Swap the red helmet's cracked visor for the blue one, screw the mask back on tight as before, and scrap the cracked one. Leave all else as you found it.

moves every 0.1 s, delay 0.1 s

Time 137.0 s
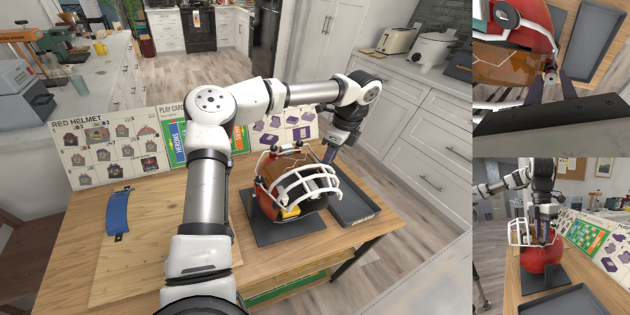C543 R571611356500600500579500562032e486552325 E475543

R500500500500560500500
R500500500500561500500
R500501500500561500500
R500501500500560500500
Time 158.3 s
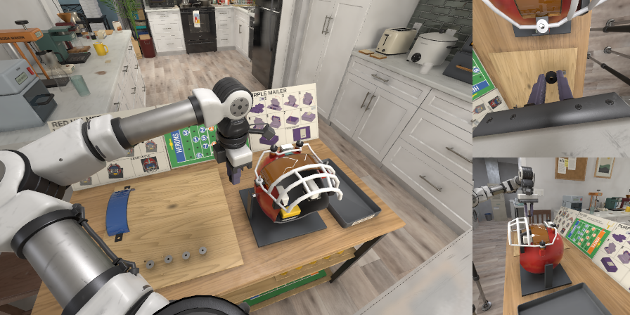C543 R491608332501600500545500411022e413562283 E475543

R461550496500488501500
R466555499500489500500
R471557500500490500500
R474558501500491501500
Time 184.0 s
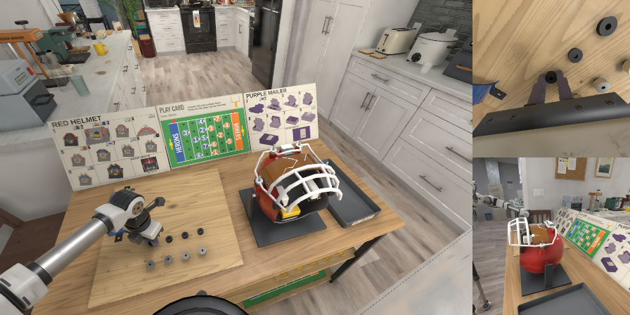C543 R427674320500600500595500468022e401592237 E475543

hold
R500500500
hold
hold
hold
R500500500500500500514
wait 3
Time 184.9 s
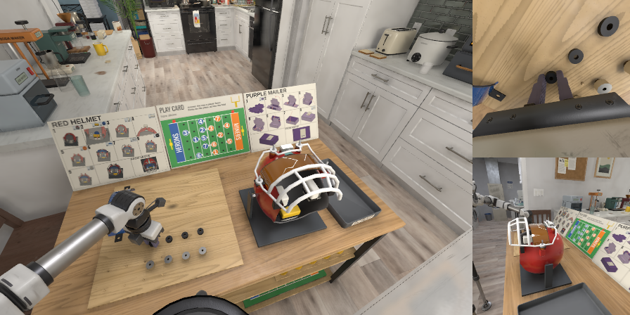C543 R427674320500600500595500468022e401592237 E475543

hold
hold
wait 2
R500490500
R501477500
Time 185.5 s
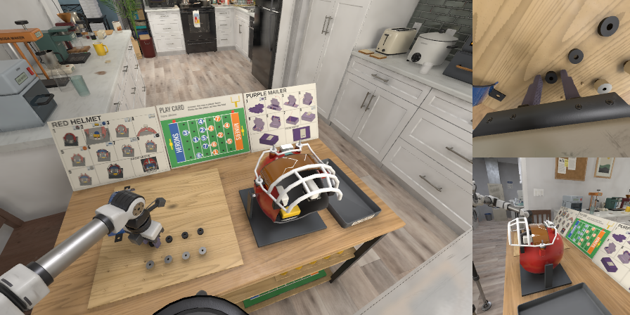C543 R427674320500600500595500468036e401592237 E475543

R501460500500502500500
R502447501500503500522
R508440502500505500500
R518440503500507500500e500472504
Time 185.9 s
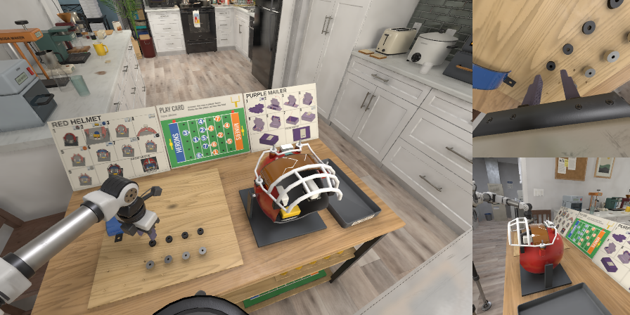C543 R428656321500600500594500465036e400584236 E475543

R530444505500509500500
R539449507499511499500
R546454508499513499500
R550458509500514500500
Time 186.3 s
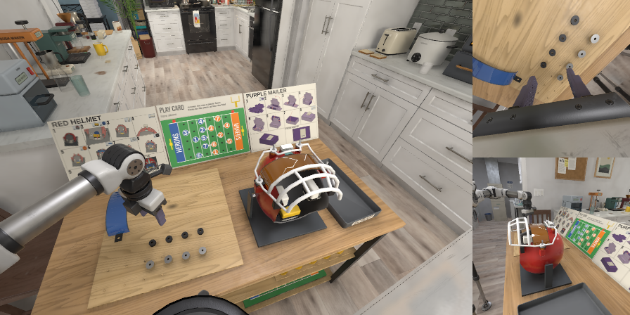C543 R443631323500600500587500450058e401570243 E475543

R551459509500514500500
R551459509500514499500
R551459508500514499500
R551460508500514499500
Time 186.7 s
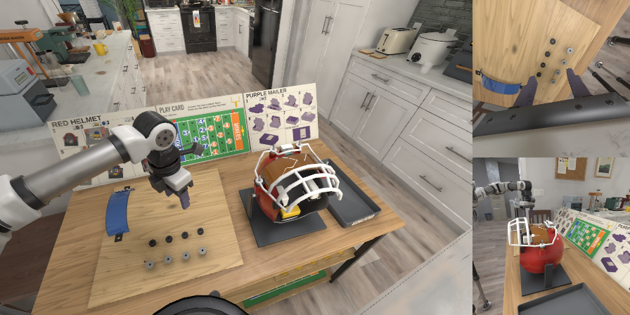C543 R461616326500600500577500436058e403563254 E475543

R551460508500513500500
R552462508500513500500
R554465508499514500500
R557470507499514499500
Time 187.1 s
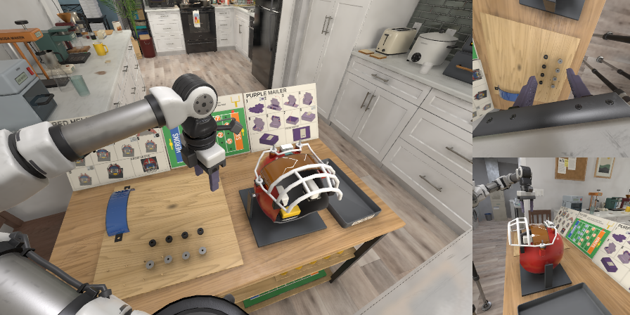C543 R482600329499600500563501422058e411552271 E475543

R560476506500513499500
R562482505500512499500
R564488505500511500500e542488546
R565493504500511500500e545504551
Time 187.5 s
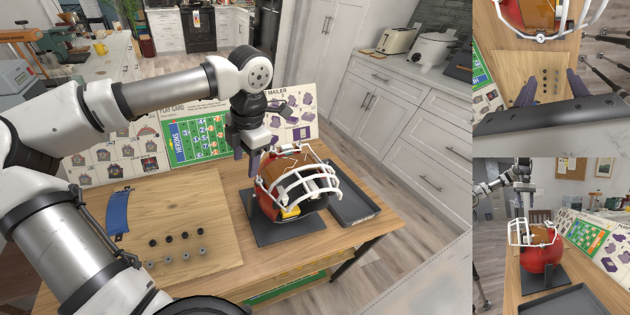C543 R507591331500600500547500412058e425544290 E475543

R565497503500511500500e548507548
R564500503500510499500e550503540
R561501502501510499500
R555503502501509499500
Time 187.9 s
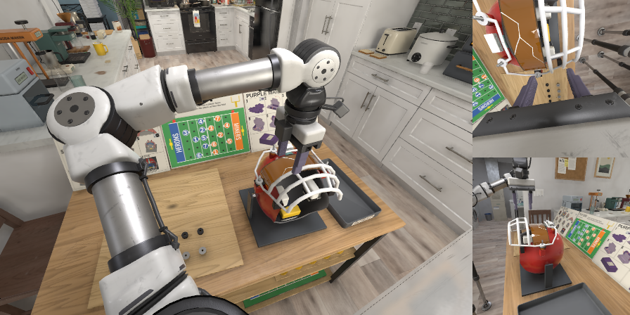C543 R534590332500600499533499406058e445545309 E475543

R538508502501506500500
R520512502
R507510501500501499500
hold
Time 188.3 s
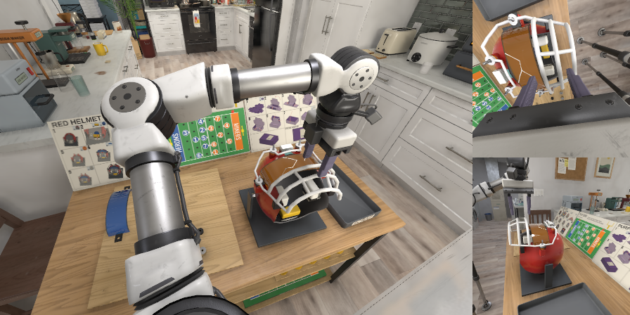C543 R548593333499600500526500404058e460544316 E475543

hold
hold
R499507500
R499514500
R499517500
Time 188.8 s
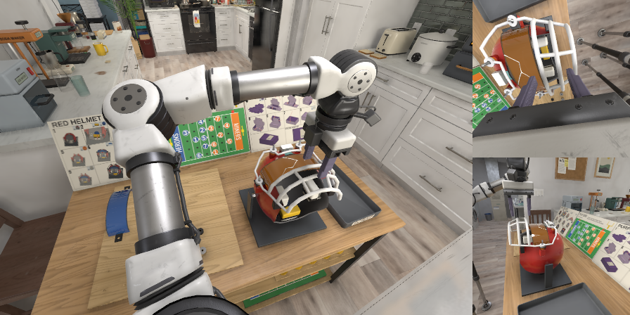C543 R548595333500600500526500403058e460546317 E475543

R499515500
R499510500
hold
hold
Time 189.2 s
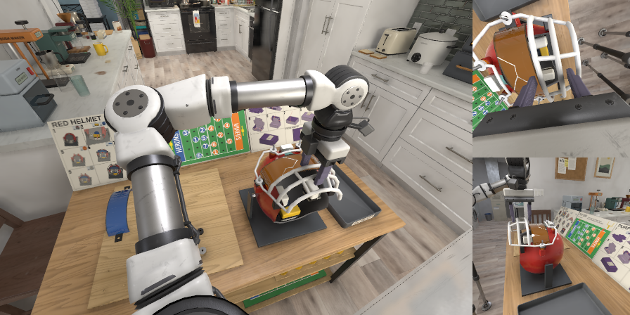C543 R548600333500600500526500403058e459548318 E475543

R500500500500500500460
R500500500500500500460
R500500500500500500460
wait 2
R500500500500500500460
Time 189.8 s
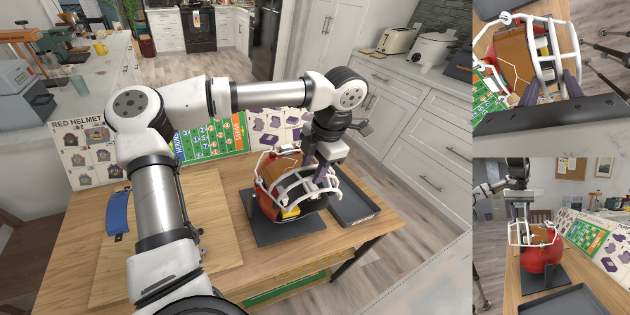C543 R547601333500600500526500403045e459548318 E475543

R500500500500500500490
R500500500500500500490
R500500500500500500490
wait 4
R500492500
R500483500
R501477500
R500475499
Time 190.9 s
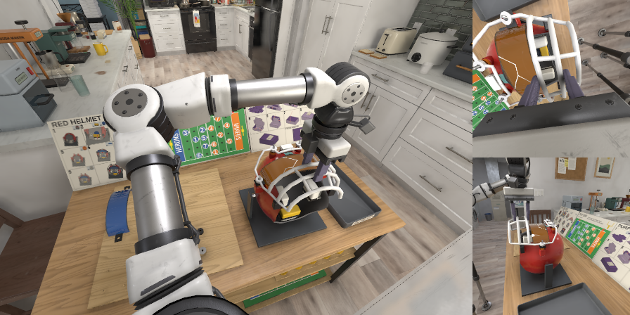C543 R547598333500600500526499403045e459547317 E475543

R500473499
R498469500
R487464504
R473462509
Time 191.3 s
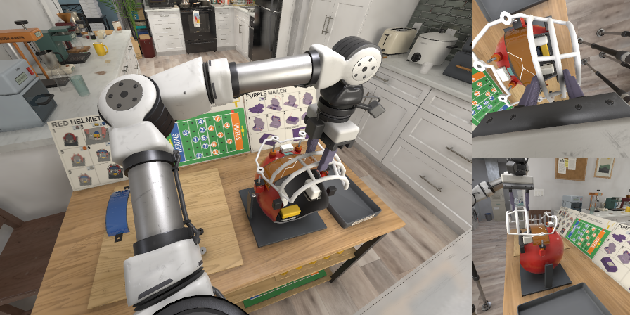C543 R547587333500600500526500403045e460542315 E475543

R456474514
R443490517
R436499520
R435499520
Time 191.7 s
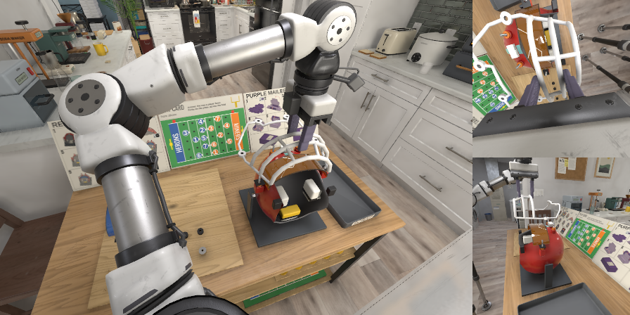C543 R531577338501600500526500403045e448541309 E475543

R435499520
R435499520
R436501520
R436503520e474502473
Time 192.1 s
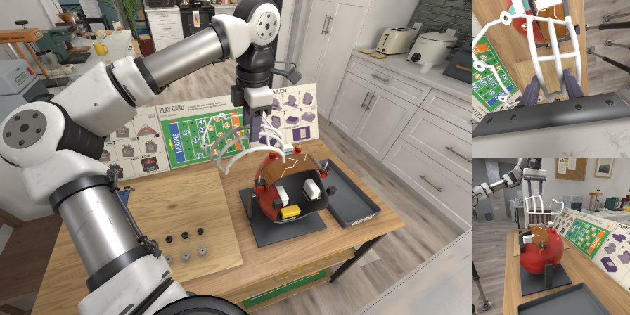C543 R504577347501600500526500403045e432547300 E475543

R438512519e476504474
R442522517e478513479
R451538515500500501500e481513481
R459549513e484511483
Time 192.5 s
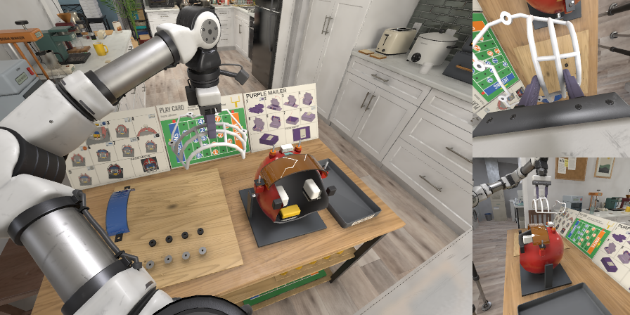C543 R479582355501600500526500403045e422551290 E475543

R468556510
R474559508
R477562508
R479561507
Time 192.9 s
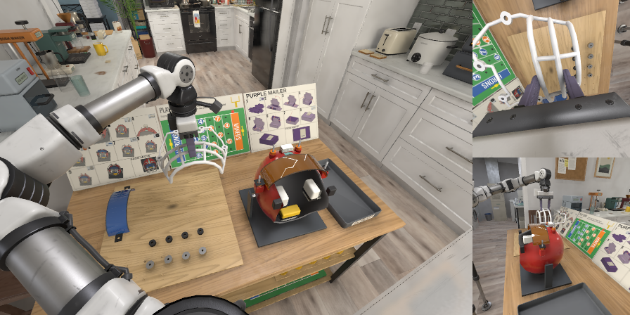C543 R464604359500600500525500403045e415559285 E475543

R485555505
R491550502
R496547501
R499547500
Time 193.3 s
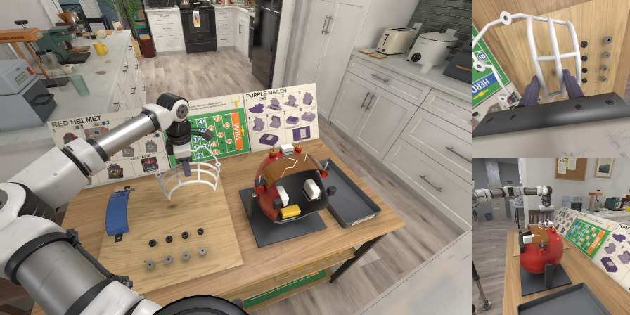C543 R457628361500600500525500403045e412571283 E475543

R500546500
R500544500
R500535500
R500525500
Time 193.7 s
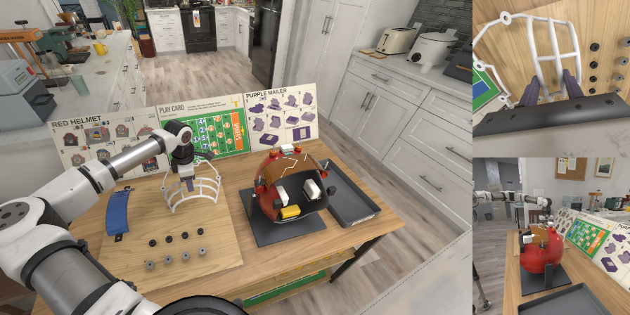C543 R457648361500600500526500403045e412581284 E475543

R500516500
R500511500
R501505499
hold
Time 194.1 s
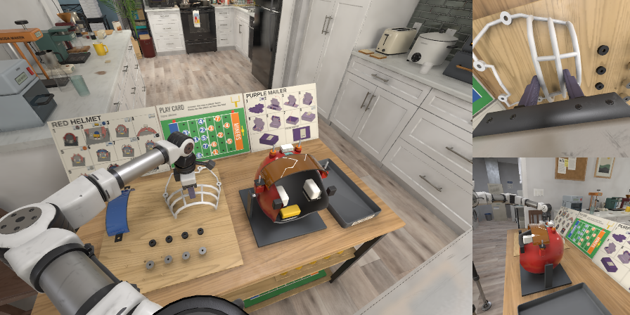C543 R457657362500600500526500403045e412585284 E475543

hold
R500501500
R500499500
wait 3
R500500500500500500513
hold
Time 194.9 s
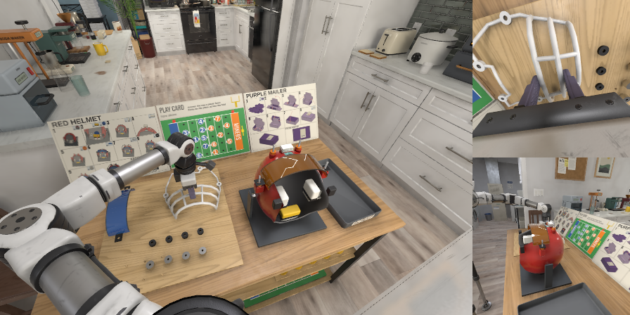C543 R457657361500600500526500403045e412585284 E475543

hold
hold
hold
hold
R500491500
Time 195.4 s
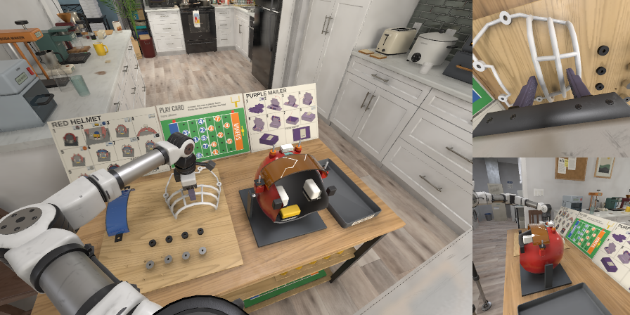C543 R457657361500600500526500403058e412585284 E475543

R500479500
R500462500
R501450499500500500522
R506443495
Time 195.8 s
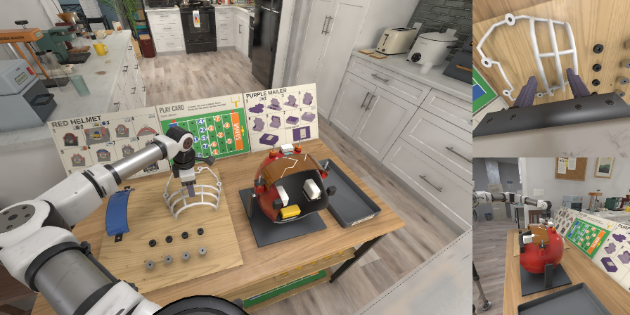C543 R457649361500600500525500403058e412581284 E475543

R513442490
R521445483
R528450478
R534455473
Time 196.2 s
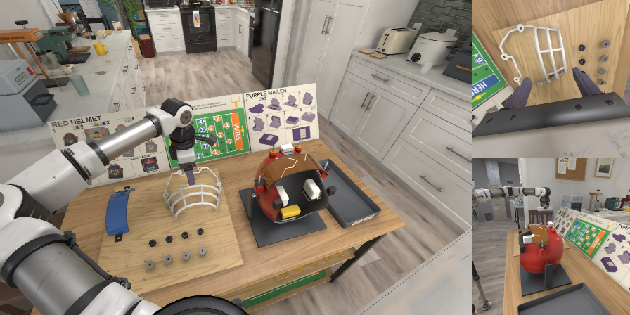C543 R462625357500600501525501403080e412568282 E475543

R538459470
R540461469
R541462470
R545464474
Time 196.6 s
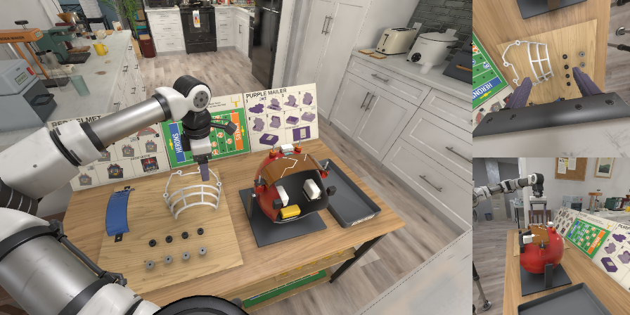C543 R476607345500600501525501403080e414557281 E475543

R549467479
R554473488
R558479497
R561486506e540486539
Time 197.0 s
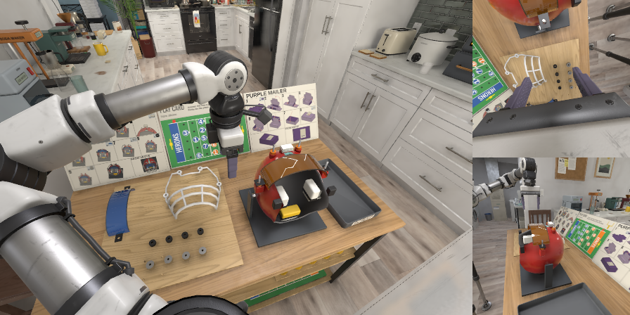C543 R496594337499600500526500403080e422547288 E475543

R561492513e543503547
R560497518e547508547
R559500521e550503540
R557503521
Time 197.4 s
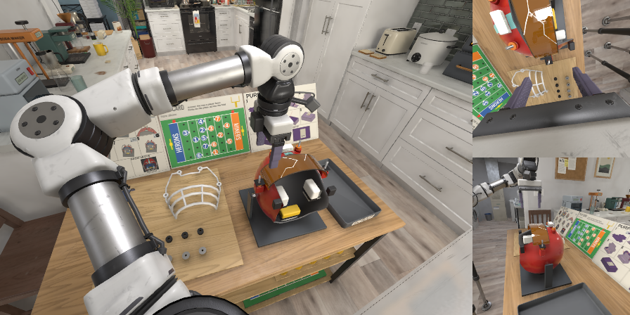C543 R521590341499600500526500403080e440545306 E475543

R553508519
R537521514
R519533508
R506533504501499499500
